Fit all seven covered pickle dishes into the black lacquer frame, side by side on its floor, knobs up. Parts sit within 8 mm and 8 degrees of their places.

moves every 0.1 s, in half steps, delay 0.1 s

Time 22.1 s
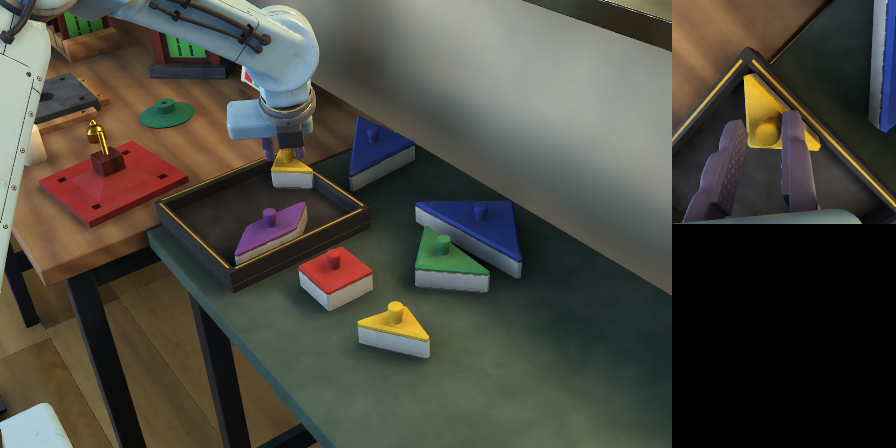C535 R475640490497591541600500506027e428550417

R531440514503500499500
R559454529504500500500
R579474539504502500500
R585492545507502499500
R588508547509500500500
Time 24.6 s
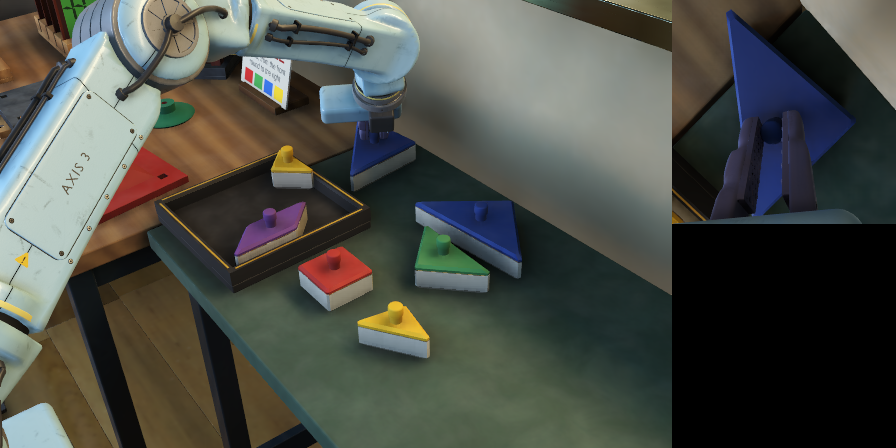C535 R503643505497588548600501505015e451571425

R484420492500508500500
R470418484500516500500
R452436475500526500500e423438484
R443466467500532500500
R436486466500534500500
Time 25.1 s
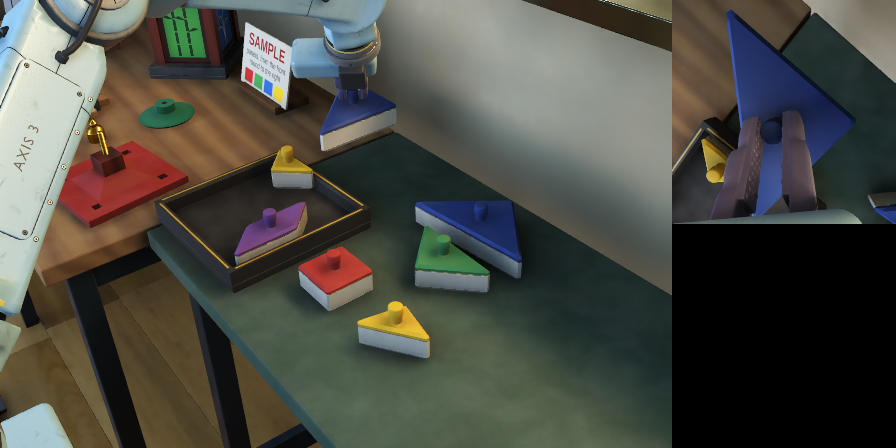C535 R496625501505588548599500490015e440559421

R437494465500534500500
R437500465500534500500
R437500465498534499500
R436500466498534499500
R435502466500534500500
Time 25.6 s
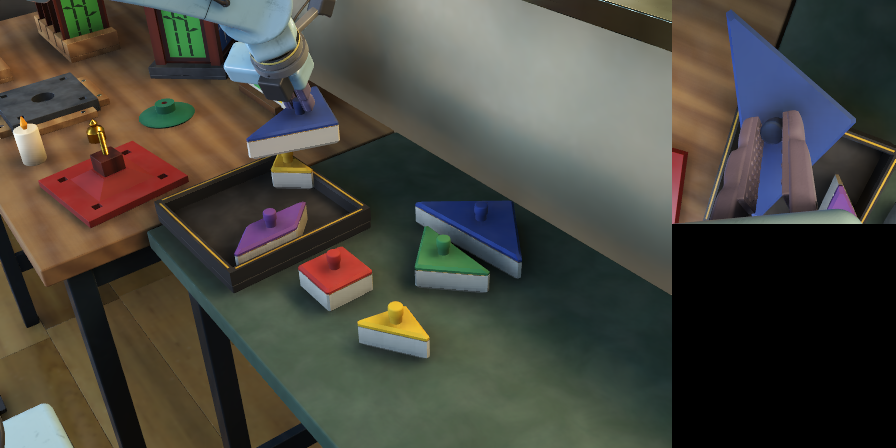C535 R476624490522587543590500455015e411548416

R435500466499534502500
R435500466499534502500
R435504466500534500500
R440508468498532499500
R461524479498520499500
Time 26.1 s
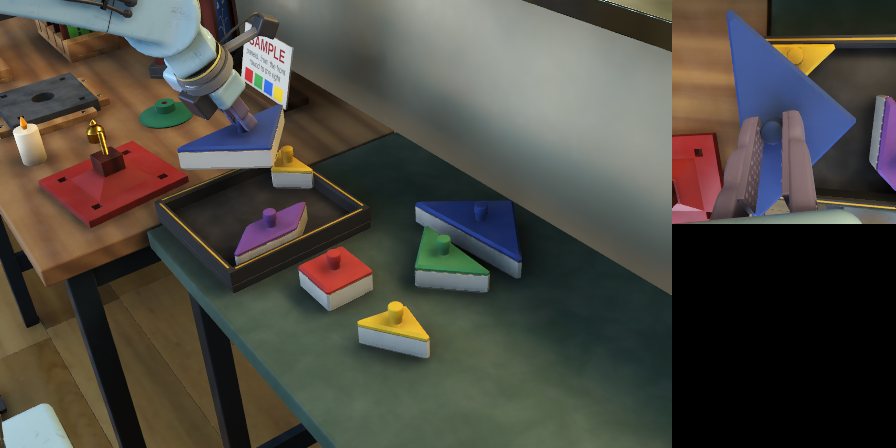C535 R460624481533587536573500432015e391548412

R484538492500508500500
R498528499
hold
R500500500500500500500
hold
hold
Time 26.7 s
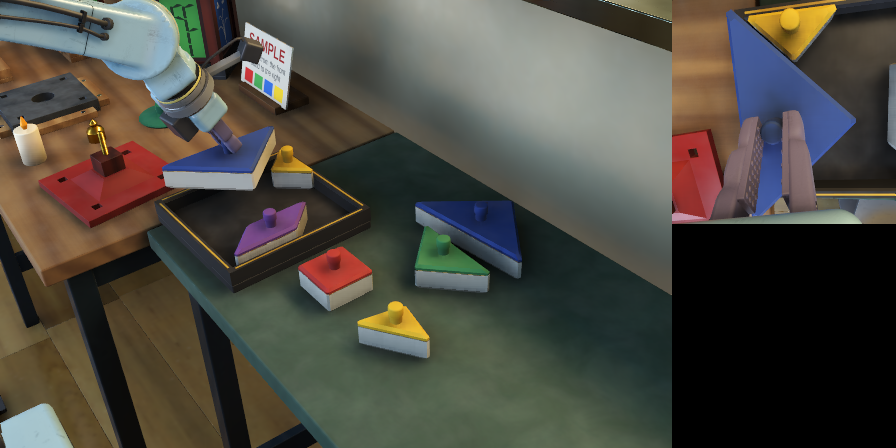C535 R457630479535588533568500427015e383553412

R501504503
R501512503
R502524501
R500530500
R500530500
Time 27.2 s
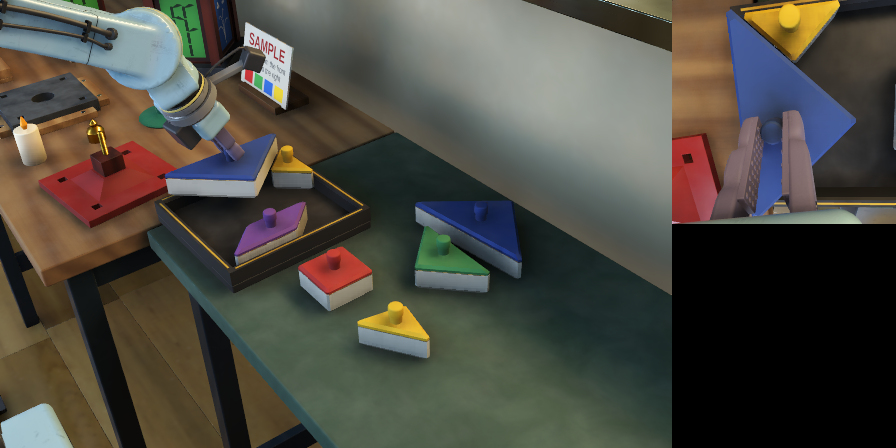C535 R457635480535588533568500427015e384554414

R500526500
R500518500
R500512500500500500512
R501504498
R502500496
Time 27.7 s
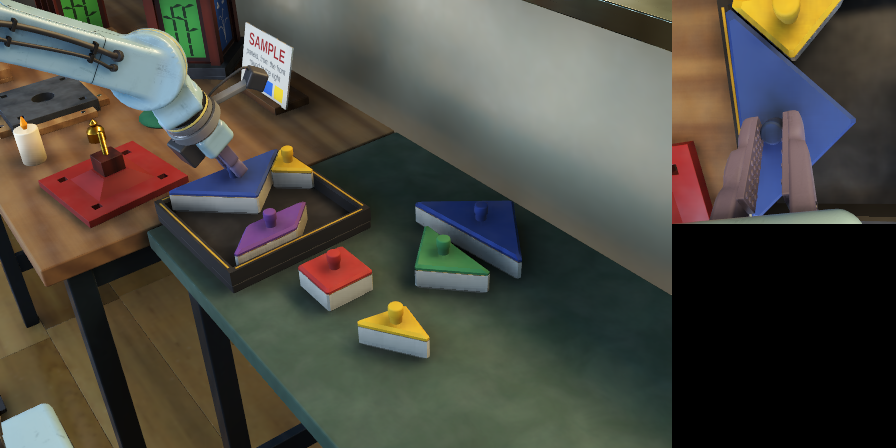C535 R457639480536587533568500427022e385556416

R502500496
hold
hold
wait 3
R500470500
R505444498500498500504
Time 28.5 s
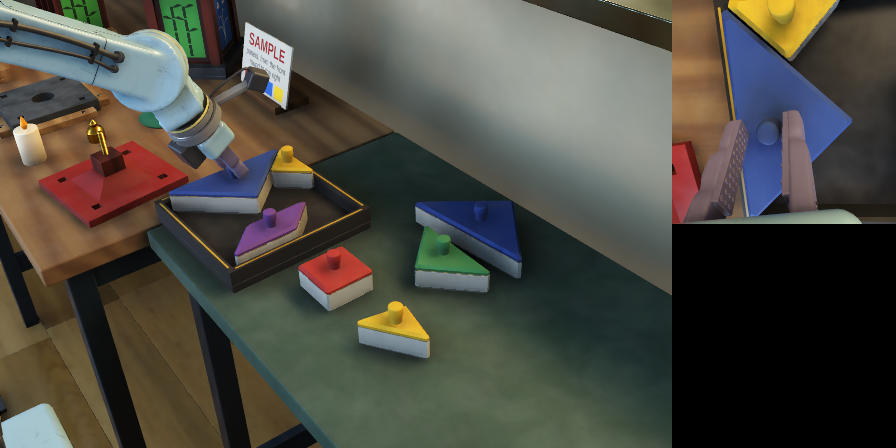C535 R458639479535587533568500427027e385556416

R537444486500492500500
R575462474499486502500
R594480468499482502500
R596492467500480500500
R599498466500480500500
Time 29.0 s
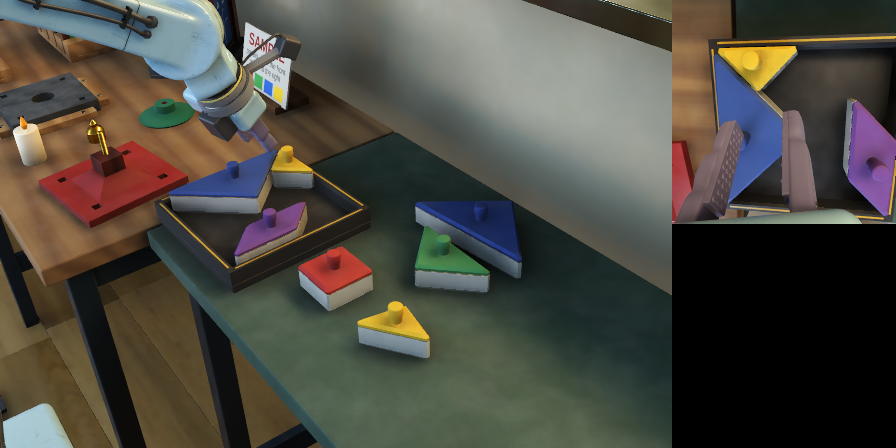C535 R474628474531588536576500435031e404544411

R599498466500480500500
R596498467500480500500
R597500465499480502500
R599500466499480502500
R599500466500480500500
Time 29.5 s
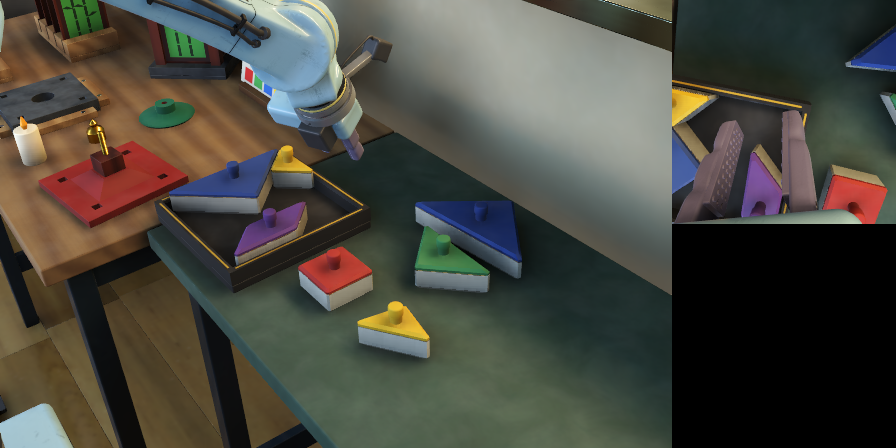C535 R498628465524588541586500449031e426540408

R597500465500480500500
R597500465498482499500
R596508467498482499500
R591518469500482500500
R569532476500486500500
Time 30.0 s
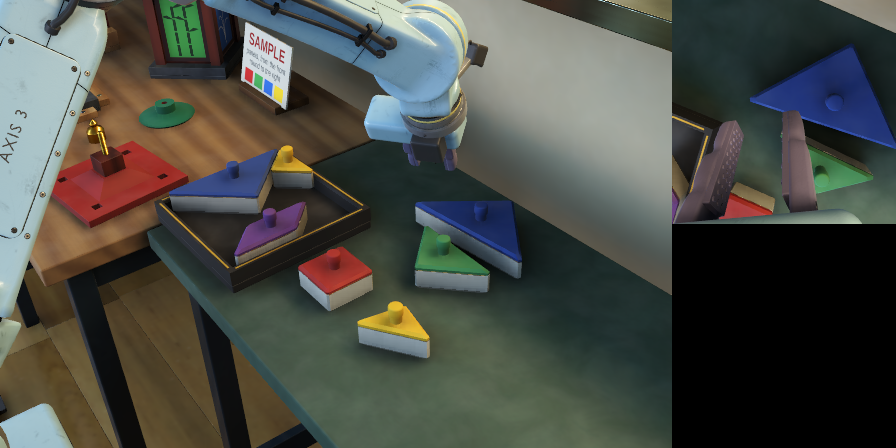C535 R528629455515589543595500468031e456547404

R539538487500490500500
R516526495
hold
hold
hold
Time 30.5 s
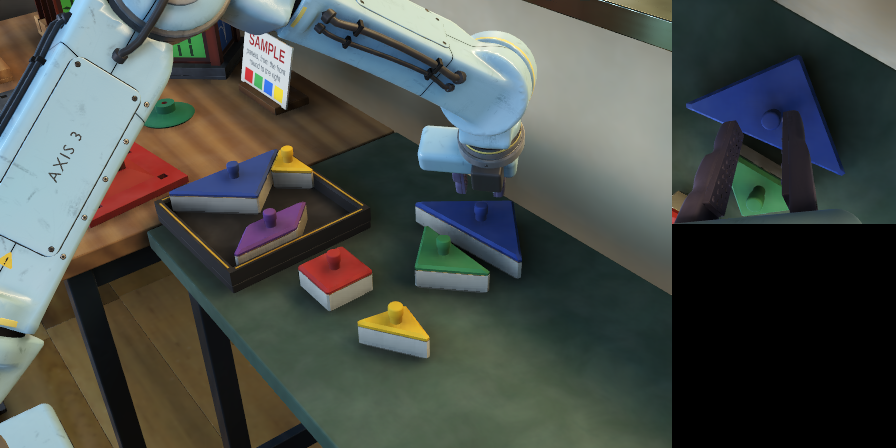C535 R536635452512589544596500473031e462551404

R497518501
R496536503
R499540502
R500526500500500500469
R497514501
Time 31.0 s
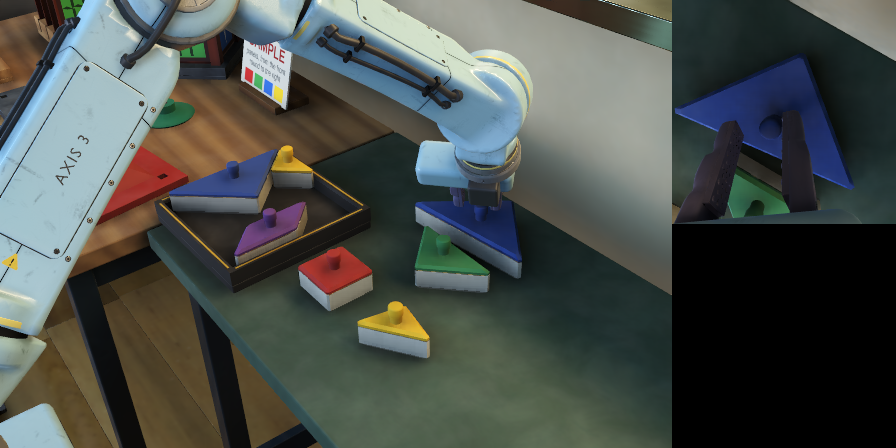C535 R535642453512589544596500473031e464553406

R495504502
hold
R498498499
hold
hold
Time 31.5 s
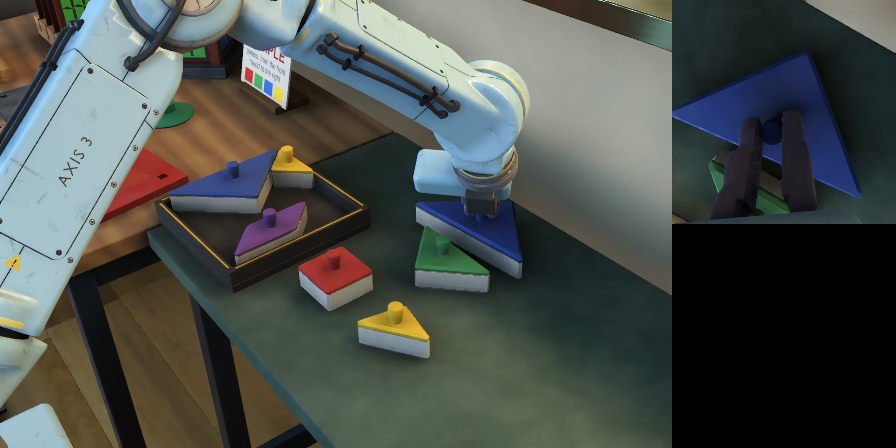C535 R534643453512589544596500473015e464553406

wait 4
R500498500
hold
hold
R498468499
R494436499
R472420501500502500500
R445424505
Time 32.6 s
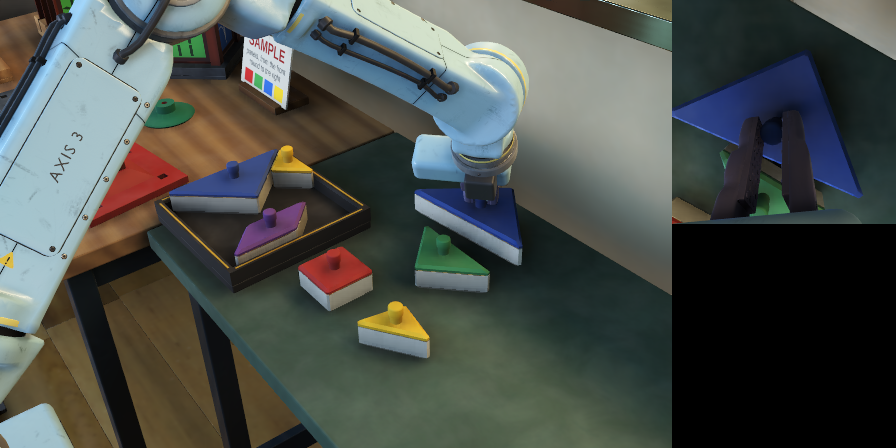C535 R533634453513589544596500473014e459548403

R418444506500502500500
R401468509
R395490510499502502500
R393496509499504502500
R392500508
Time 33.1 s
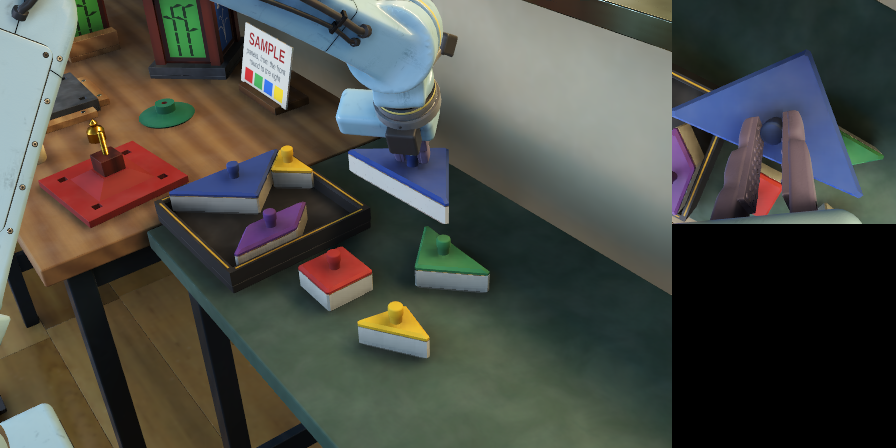C535 R509624455513589544596500471014e438535399

R392500508500502500500
R391500510500502500500e428476482
R393498509500502500500e430480483
R393500509500504500500
R392500508
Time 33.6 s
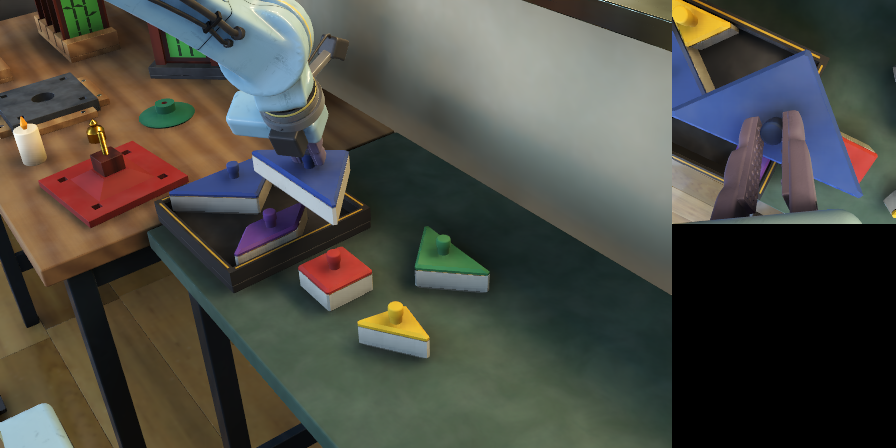C535 R482624457514589543595500469014e423529394

R393500509499502502500
R401504509
R431520507
R470534502500502500500
R493526501
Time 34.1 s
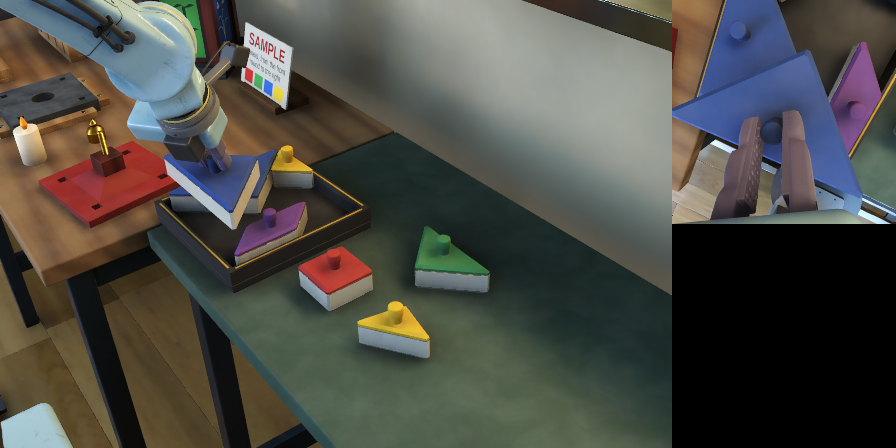C535 R455627459515589543594500467014e408527391

hold
hold
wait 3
R500500500
R499500502
hold
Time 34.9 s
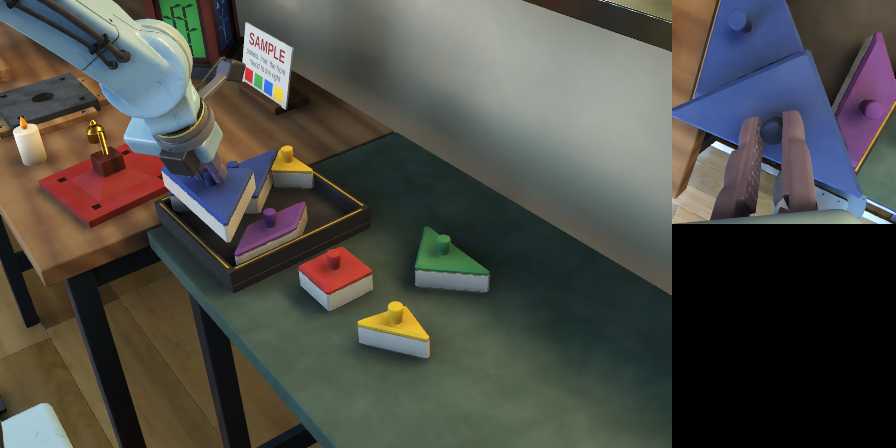C535 R454629459515589543594500466014e408528392

R500500500
hold
hold
R498508499
R498520499
